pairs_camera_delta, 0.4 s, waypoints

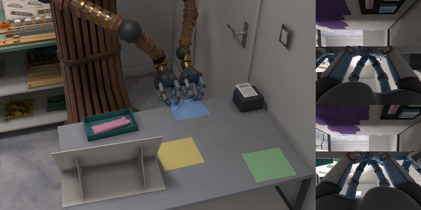R 71 -12 2081, 23 91 -34, 77 -39 -50, 18, tips 0 -13 179, 13 0 179, 0 25 180, -19 0 180. L 207 -34 2108, 24 91 -34, 59 14 79, 8, tips 0 14 176, 13 1 175, 0 -14 176, -14 0 176. Base. Camera 1296, -1 -78 -62

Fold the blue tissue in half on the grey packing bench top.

R: position x=-1 y=-3 z=+0 grip=-16 thumb thumb_x=+0 thumb_y=+7 thumb_z=-3 index index_x=-10 index_y=+0 index_z=-5 middle middle_x=+0 middle_y=-12 middle_z=-5 ring ring_x=+12 ring_y=+0 ring_z=-5 | L: position x=-1 y=-4 z=+0 rotation rx=+0.0 ry=-0.1 rz=+0.0 grip=-1 thumb thumb_x=+0 thumb_y=+0 thumb_z=+0 index index_x=+0 index_y=-1 index_z=+0 middle middle_x=+0 middle_y=+1 middle_z=+0 ring ring_x=+1 ring_y=+0 ring_z=+0 | base forward=+0 left=+0 turn_left=+0.0
